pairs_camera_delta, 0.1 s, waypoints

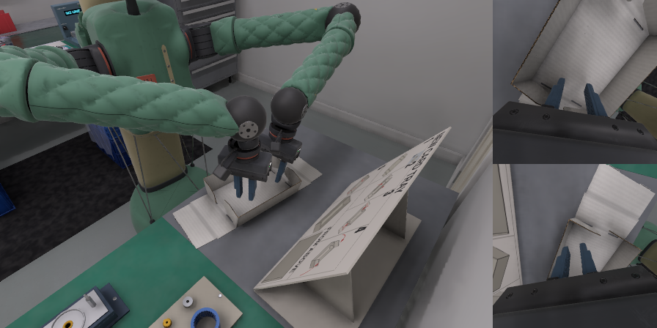R -2 71 684, 1 76 65, -95 -20 25, 20. L 69 29 802, -16 81 56, -86 -40 33, 38. Base. Camera 585, -2 -76 -66

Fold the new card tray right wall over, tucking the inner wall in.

R: position x=-40 y=-1 z=-14 rotation rx=-0.1 ry=-6.1 rz=-5.2 grip=-7 | L: position x=+9 y=-37 z=-19 rotation rx=+1.4 ry=+9.2 rz=+2.4 grip=+40 | base forward=+0 left=+0 turn_left=+0.0
